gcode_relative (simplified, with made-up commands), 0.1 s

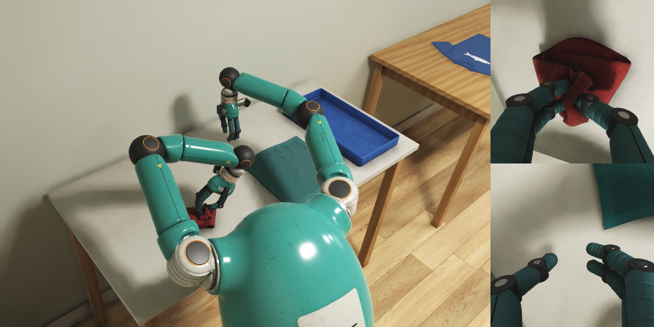R 644 -179 909, 0 -1 -100, -100 3 0, 34, tips 0 -26 146, 12 25 147, -12 25 147. L 387 53 854, 14 50 -86, -24 -82 -51, 0, tips 0 6 145, 12 -9 147, -12 -9 146. Base. Camera -572 528 1976, 64 -41 -65, -51 -86 5

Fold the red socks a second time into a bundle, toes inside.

T1 G91 G1 X-1.4 Y2.8 Z0.1 A0.0 B0.0 C0.0 S33.8
T2 G91 G1 X-0.8 Y-2.4 Z0.8 A-1.5 B0.2 C0.0 S0.0
T2 M100 (thumb) 0.0 2.8 2.5
T2 M100 (index) 0.0 -1.3 0.9
T2 M100 (middle) 0.0 -1.5 0.7
